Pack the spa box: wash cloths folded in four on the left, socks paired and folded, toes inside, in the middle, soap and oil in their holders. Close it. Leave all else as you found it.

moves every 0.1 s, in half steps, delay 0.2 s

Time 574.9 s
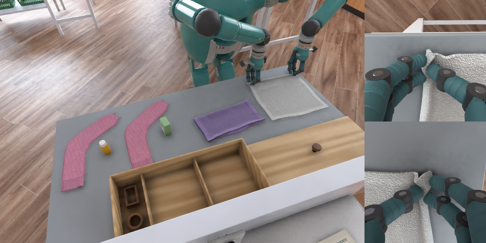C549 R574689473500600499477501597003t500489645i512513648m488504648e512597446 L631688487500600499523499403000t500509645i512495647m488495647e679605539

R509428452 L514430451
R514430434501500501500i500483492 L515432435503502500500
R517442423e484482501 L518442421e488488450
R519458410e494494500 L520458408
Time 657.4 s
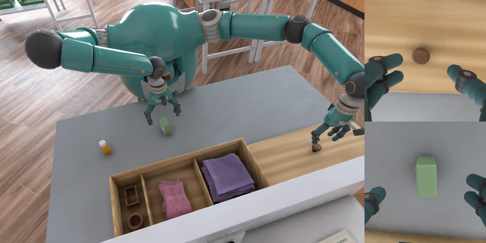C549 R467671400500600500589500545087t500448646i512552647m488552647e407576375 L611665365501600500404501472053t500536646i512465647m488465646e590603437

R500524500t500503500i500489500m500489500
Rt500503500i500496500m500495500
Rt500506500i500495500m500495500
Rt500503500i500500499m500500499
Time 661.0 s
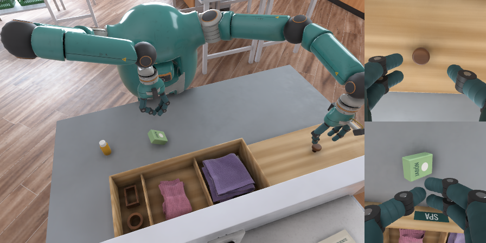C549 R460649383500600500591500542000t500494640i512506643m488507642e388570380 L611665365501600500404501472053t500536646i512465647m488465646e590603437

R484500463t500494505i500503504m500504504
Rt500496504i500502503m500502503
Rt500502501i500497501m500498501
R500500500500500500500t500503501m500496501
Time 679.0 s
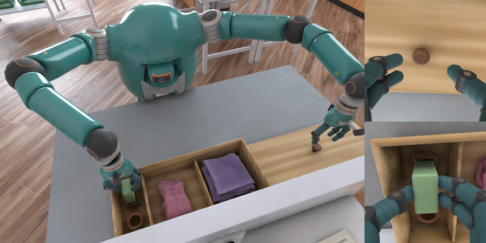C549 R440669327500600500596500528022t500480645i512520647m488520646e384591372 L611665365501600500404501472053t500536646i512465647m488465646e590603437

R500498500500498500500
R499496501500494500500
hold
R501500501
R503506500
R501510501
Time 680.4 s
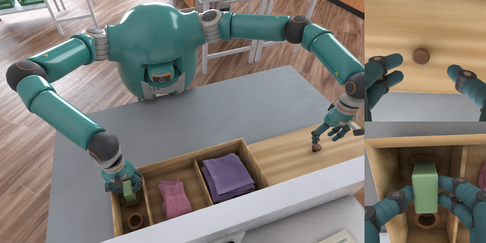C549 R440673327500600500595500530022t500480645i512520647m488520646e384593372 L611665365501600500404501472053t500536646i512465647m488465646e590603437

R500510500
R500510500
R500508500
hold
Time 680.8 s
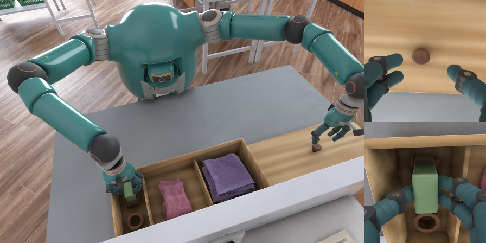C549 R440675327500600500595500530022t500480645i512520647m488520646e384594371 L611665365501600500404501472053t500536646i512465647m488465646e590603437

R500500500
hold
R500500500
hold
hold
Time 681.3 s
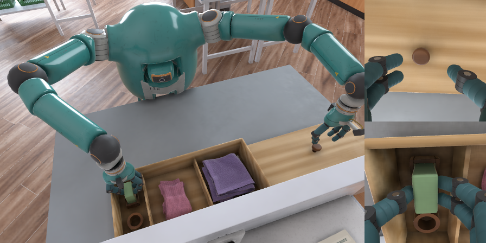C549 R440675327500600500595500530023t500480645i512520647m488520646e384594371 L611665365501600500404501472053t500536646i512465647m488465646e590603437

hold
Rt500508497i500493498m500494498
Rt500501500i500499500m500499500
Rt500499500i500502500m500501500
Rt500498500i500503500m500503500
Rt500497500i500504500m500504500
Rt500497500
hold
Rt500498500
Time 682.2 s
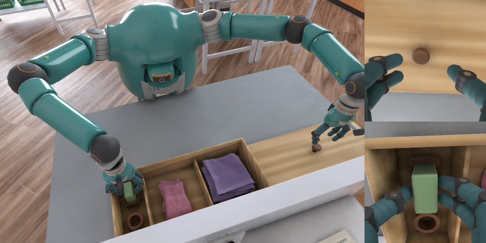C549 R440675327500600500595500530030t500476646i512524647m488524647e384594371 L611665365501600500404501472053t500536646i512465647m488465646e590603437

Rt500498500
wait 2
R500500500t500498500
R500498500
hold
R500488500t500498500
R500472500
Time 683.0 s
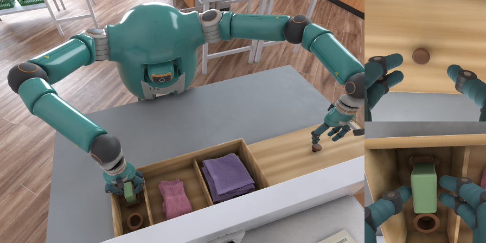C549 R440674327500600500595500530033t500474645i512525647m488525647e384594371 L611665365501600500404501472053t500536646i512465647m488465646e590603437

R497450503t500500499
R493428507t500501500
R480426525
R458438554499502501500e446456536
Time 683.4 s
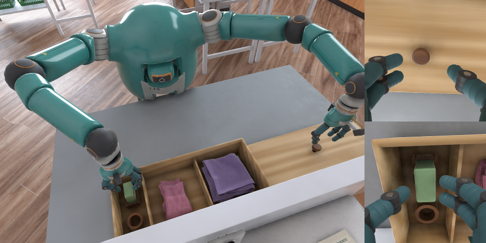C549 R440664328500600500595500530034t500473645i512525647m488525647e382590373 L611665365501600500404501472053t500536646i512465647m488465646e590603437

R442458578
R436476589501502501500
R433496592
R435510594
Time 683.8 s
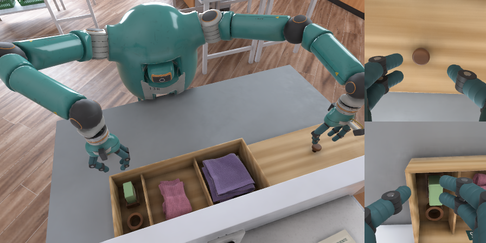C549 R429654343500600499596500529033t500474645i512525647m488525647e366583383 L611665365501600500404501472053t500536646i512465647m488465646e590603437

R436516595e422504564
R436518595
R440522588
R446532580
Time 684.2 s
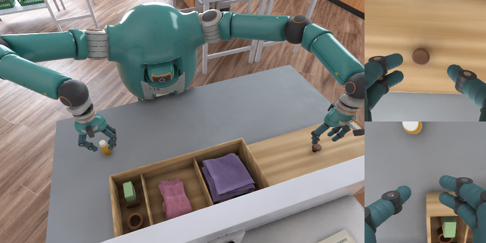C549 R414657363500600499596500529033t500474645i512525647m488525647e349584397 L611665365501600500404501472053t500536646i512465647m488465646e590603437

R462540556
R483542525
R497532506
R501516499500500500500
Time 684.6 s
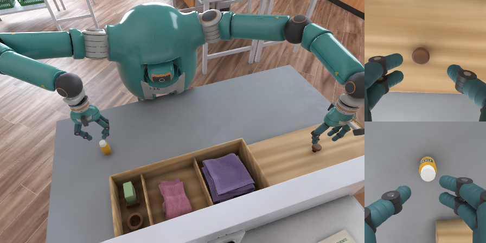C549 R406665376500600500596500529033t500474645i512525647m488525647e340589406 L611665365501600500404501472053t500536646i512465647m488465646e590603437

hold
hold
R503518503t500496500i500504500m500504500
R506538503t500491500i500509500m500509500
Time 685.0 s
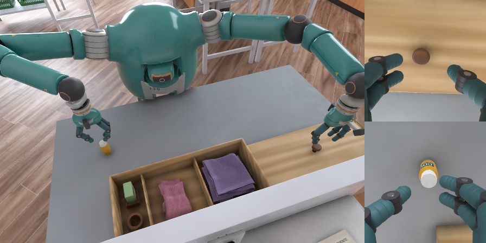C549 R406667376500600500596500529033t500474645i512525647m488525647e340589405 L611665365501600500404501472053t500536646i512465647m488465646e590603437

R504544501m500509500
R501538501
R501522501
hold
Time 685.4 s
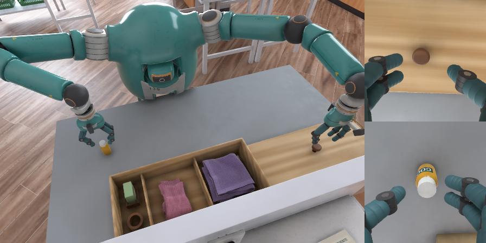C549 R407675376500600500596500529050t500466645i512533647m488533647e342591402 L611665365501600500404501472053t500536646i512465647m488465646e590603437

hold
Rt500504500i500495500m500496500
Rt500505500m500495500
Ri500495500m500495500
Rt500505500i500494500m500495500
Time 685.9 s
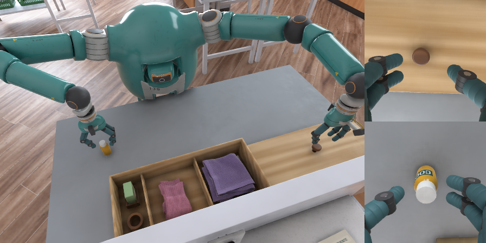C549 R407676376500600500596500529046t500468645i512531647m488531647e342591402 L611665365501600500404501472053t500536646i512465647m488465646e590603437

Rt500505500i500494500m500495500
Rt500505500i500494500m500495500
Rt500505500i500494500m500495500
Rt500505500i500494500m500495500
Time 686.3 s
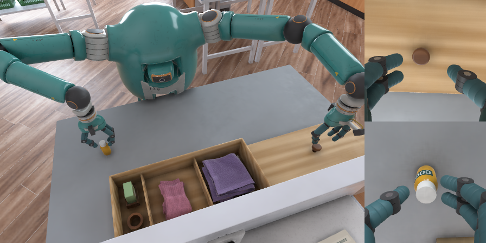C549 R407676376500600500596500529034t500474645i512524647m488526647e342591402 L611665365501600500404501472053t500536646i512465647m488465646e590603437

Rt500505500i500494500m500495500
Rt500505500i500494500m500495500
Rt500505500i500494500m500495500
Rt500505500i500494500m500495500
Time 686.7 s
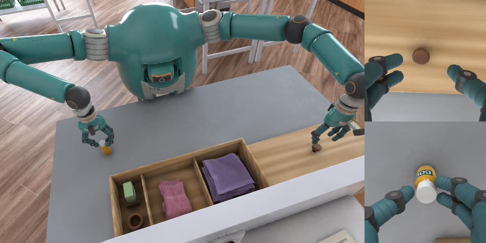C549 R407676376500600500596500529022t500479645i512518647m488520647e342591402 L611665365501600500404501472053t500536646i512465647m488465646e590603437

Rt500500501i500497500m500495500
Rt500499500i500499499m500495500
Rt500502499i500497498m500499499
Rt500508497i500494498m500497498
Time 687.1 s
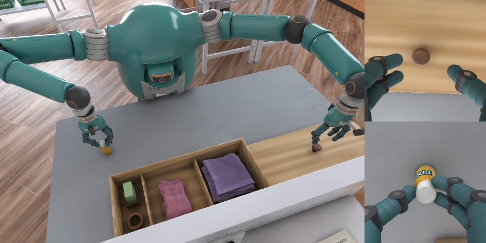C549 R407676376500600500596500529018t500480646i512515647m488516647e342591402 L611665365501600500404501472053t500536646i512465647m488465646e590603437

Rt500513495i500491497m500495497
Rt500511496m500494498
R500496500
R500480500m500493498
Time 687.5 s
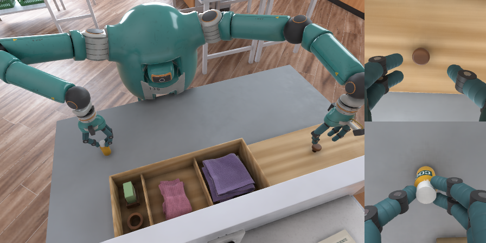C549 R407676376500600500596500529015t500483645i512514647m488516646e342591402 L611665365501600500404501472053t500536646i512465647m488465646e590603437

R500456500
R500426500
R501406496e494476523
R515404472t500510497i500491497
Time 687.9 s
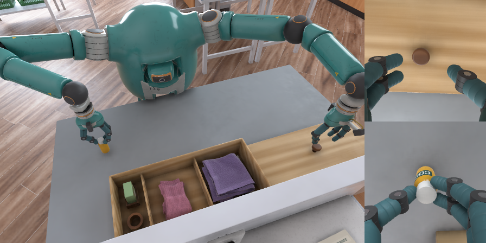C549 R407667376500600500596500529015t500483645i512514647m488515646e340589405 L611665365501600500404501472053t500536646i512465647m488465646e590603437

R531418445500502500500t500511496i500490497m500492497
R544450422t500513495i500489496m500491497
R554478403
R557494398
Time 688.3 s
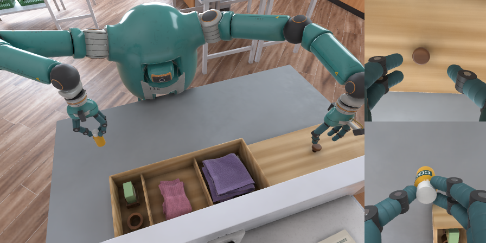C549 R413649366500600500596500528015t500483645i512514647m488515646e347583400 L611665365501600500404501472053t500536646i512465647m488465646e590603437

R558496396499500499500e578488436
R557496398e580492442
R557496398e583500445
R557498398e589506448
